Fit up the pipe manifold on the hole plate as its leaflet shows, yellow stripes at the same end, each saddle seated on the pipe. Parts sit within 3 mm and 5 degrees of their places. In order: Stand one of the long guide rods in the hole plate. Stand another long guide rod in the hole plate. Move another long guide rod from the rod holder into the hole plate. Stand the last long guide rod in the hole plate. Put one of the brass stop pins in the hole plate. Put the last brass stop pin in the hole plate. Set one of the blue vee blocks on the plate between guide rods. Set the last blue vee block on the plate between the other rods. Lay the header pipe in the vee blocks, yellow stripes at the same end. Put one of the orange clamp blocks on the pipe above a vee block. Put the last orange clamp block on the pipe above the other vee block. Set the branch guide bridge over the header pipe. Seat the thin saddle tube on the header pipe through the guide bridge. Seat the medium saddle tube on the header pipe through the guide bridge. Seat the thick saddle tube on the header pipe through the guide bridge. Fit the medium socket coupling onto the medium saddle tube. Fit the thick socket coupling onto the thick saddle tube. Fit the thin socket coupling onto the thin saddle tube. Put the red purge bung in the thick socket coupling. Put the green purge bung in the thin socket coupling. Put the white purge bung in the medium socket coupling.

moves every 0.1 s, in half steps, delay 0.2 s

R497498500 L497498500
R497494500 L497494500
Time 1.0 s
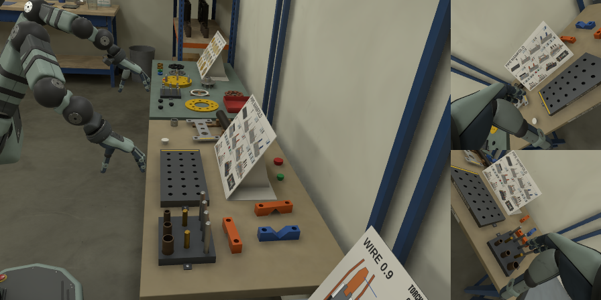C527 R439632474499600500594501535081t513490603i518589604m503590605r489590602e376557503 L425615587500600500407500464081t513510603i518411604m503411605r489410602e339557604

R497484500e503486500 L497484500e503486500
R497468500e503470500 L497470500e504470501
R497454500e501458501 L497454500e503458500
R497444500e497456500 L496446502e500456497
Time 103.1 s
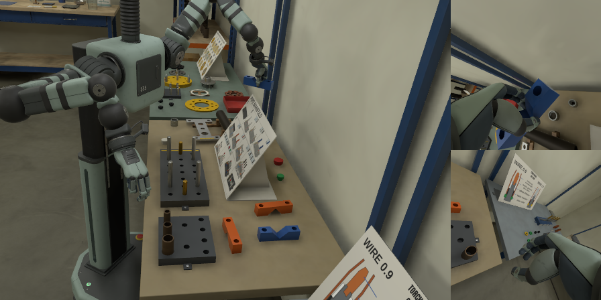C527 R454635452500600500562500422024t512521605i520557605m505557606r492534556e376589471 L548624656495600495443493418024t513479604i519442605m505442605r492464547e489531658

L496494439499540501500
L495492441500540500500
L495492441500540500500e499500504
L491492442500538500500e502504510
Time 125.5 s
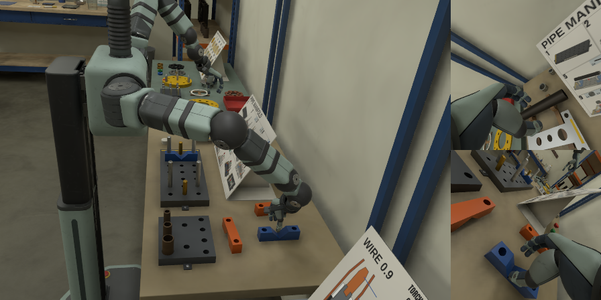C527 R553683491500600500484500599040t512513605i520566605m505566606r492534556e506589454 L498635655500600500417500445037t512486604i520435605m505436605r492466555e432532634

hold
hold
hold
hold
R497518500503498500500
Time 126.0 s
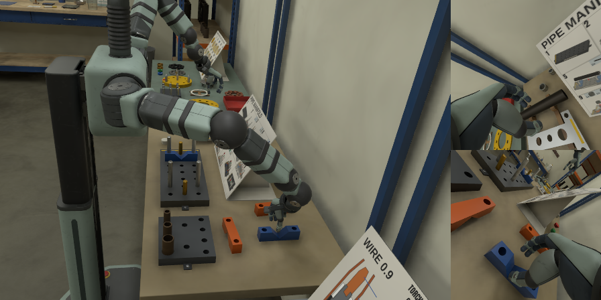C527 R553683491500600499484501599040t512513605i520566605m505566606r492534556e506589454 L498635655500600500417500445037t512486604i520435605m505436605r492466555e432532634

R499538501
R499550501
R499546499t500503500i500498500m500498500
R497532500t500506500i500495500m500494500
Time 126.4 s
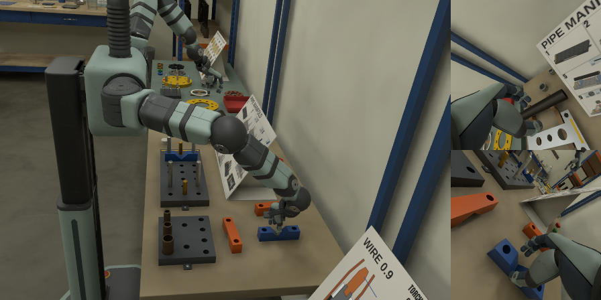C527 R553691492500600501483499599040t512513605i520566605m505566606r492534556e507595456 L498635655500600500417500445037t512486604i520435605m505436605r492466555e432532634

R497514500
Rt500505500i500495500m500494500
Rt501500500i500495500m500494500
Rt500499500i500495500m500494500
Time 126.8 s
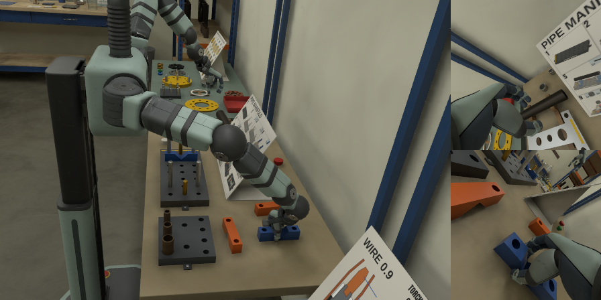C527 R553694492500600501483499599030t512518605i520561605m505560606r492534556e507599458 L498635655500600500417500445037t512486604i520435605m505436605r492466555e432532634

R499500499i500495500m500499499
Rt501513497i499497499m500495498r500500499
Rt502526493i499492498m500490496r500500497
Rt504533488i498488496m500486494
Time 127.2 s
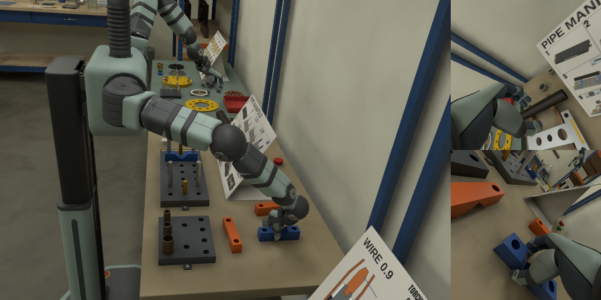C527 R553694492500600501483499599027t512517605i520557605m505557605r492534555e507599458 L498635655500600500417500445037t512486604i520435605m505436605r492466555e432532634

R497498500i498487495r500500498
Rt503531488i498485495m499484493r500500498
Rr500500498
Rr500500498
hold
Rr500500498
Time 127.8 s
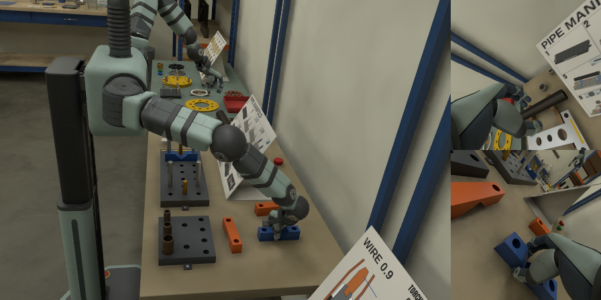C527 R553694491500600501483499599024t512520604i520557605m505557605r492534550e507599458 L498635655500600500417500445037t512486604i520435605m505436605r492466555e432532634

R496498502
hold
Rr500501498
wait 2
R499482499
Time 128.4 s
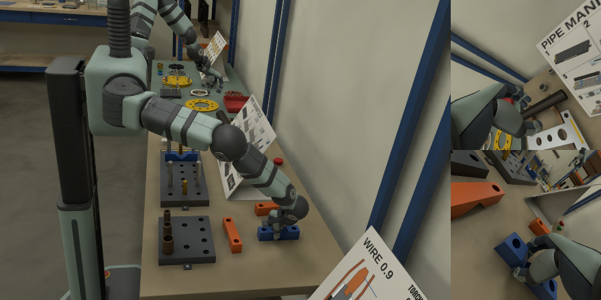C527 R553694492500600501483499599024t512520604i520557605m505557605r492535548e507599458 L498635655500600500417500445037t512486604i520435605m505436605r492466555e432532634

R497466500r499501499
R489446506
R474432514
R463424523501500499500e485428470
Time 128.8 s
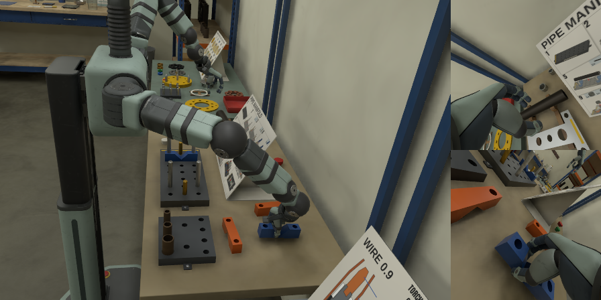C527 R552689492500600501483499599024t512520604i520557605m505557605r491536547e507593456 L498635655500600500417500445037t512486604i520435605m505436605r492466555e432532634

R456426527e479438467
R452428532501500499500e478442471
R453434530
R460446526
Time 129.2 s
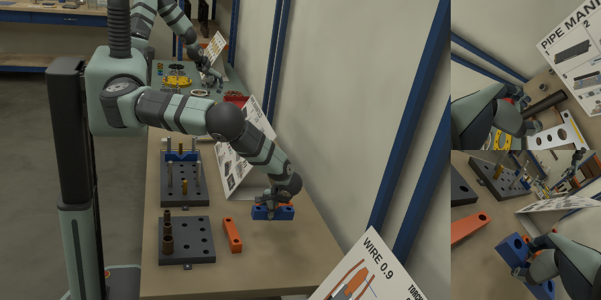C527 R544674498501600501483499599024t512520604i520557605m505557605r491536546e502579449 L497635655500600500417500445037t512486604i520435605m505436605r492466555e432532634

R468458520499500499500
R482476511
hold
hold
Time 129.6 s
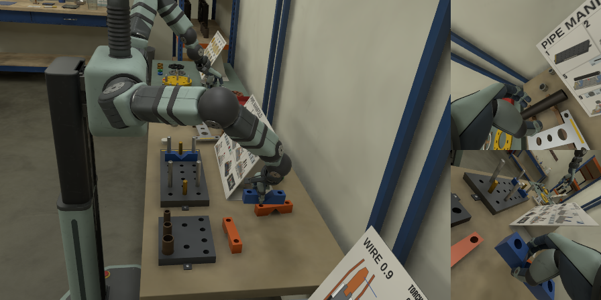C527 R537665502502600500483500599024t512520604i520557605m505557605r491536546e499571446 L498635655500600500417500445037t512486604i520435605m505436605r492466555e432532634

hold
hold
R497496500501500499500
B494506500
B484515499
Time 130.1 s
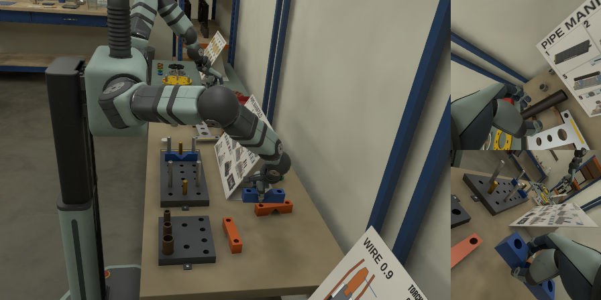C527 R538665502501600501483500599024t512520604i520557605m505557605r491536546e499571446 L498635655500600500417500445037t512486604i520435605m505436605r492466555e432532634

B473526499
B464535499
B459540499
B456542499
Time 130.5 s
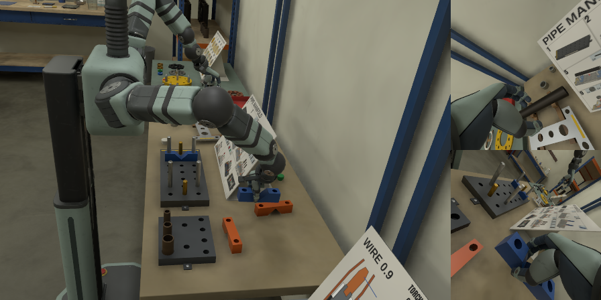C527 R530666506501600501483499599024t512520604i520557605m505557605r491536546e487571453 L490635660499600500416500445037t512486604i520435605m505436605r492466555e421532642

R500498500 B459540499
B464535499
B473526499
B484515499
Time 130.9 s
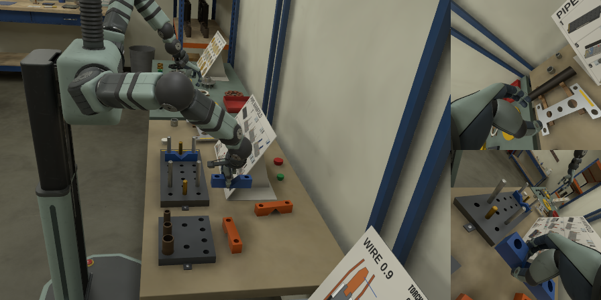C527 R508665522502600501484500599024t512520604i520557605m505557605r491536546e468572467 L469635676500600499416500445037t512486604i520435605m505436605r492466555e402532655

hold
hold
hold
hold
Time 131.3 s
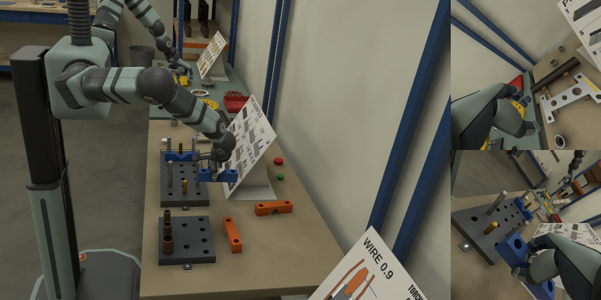C527 R502665526502600501484499599024t512520604i520557605m505557605r491536546e463572470 L463635679500600500416500446037t512486604i520435605m505436605r492466555e398532658

hold
hold
hold
hold
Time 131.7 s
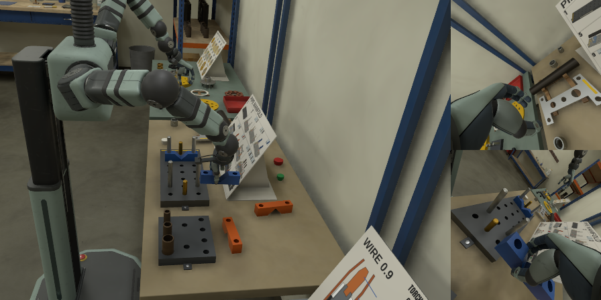C527 R502665525502600501484499599024t512520604i520557605m505557605r491536546e463571470 L464635679500600500416500445037t512486604i520435605m505436605r492466555e398532658

hold
R492476503
R479454511
R456450527500500497500
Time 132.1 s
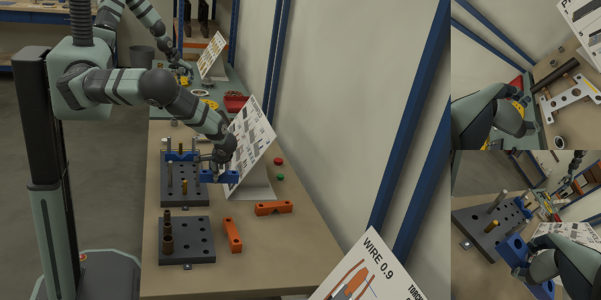C527 R502665525502600501484499599024t512520604i520557605m505557605r491536546e463571470 L464635679500600500416500445037t512486604i520435605m505436605r492466555e398532658

R435462544500502497500
R423478554
R420490554500502497500
R420500554
